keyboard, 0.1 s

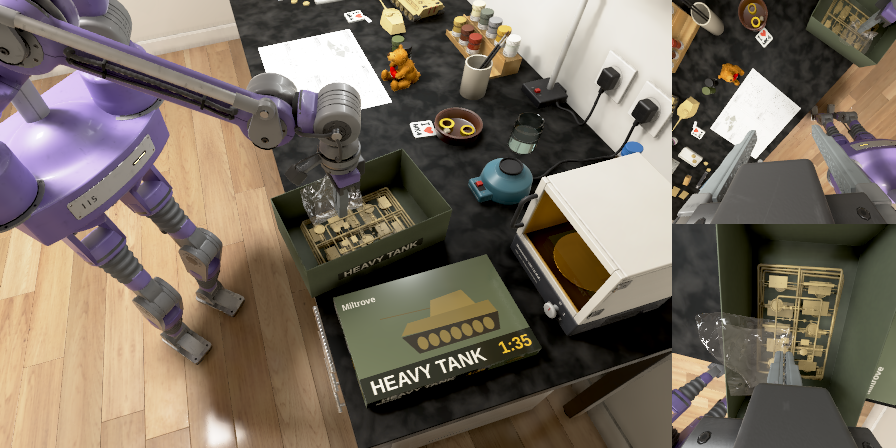R -26 661 527, -2 100 5, 42 6 -91, 2. L -80 341 901, 0 100 0, -48 0 -87, 80. Camera 1501, -4 80 60, 100 5 0

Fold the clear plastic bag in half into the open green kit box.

R> d2 f4 s4 i2 j1 z2
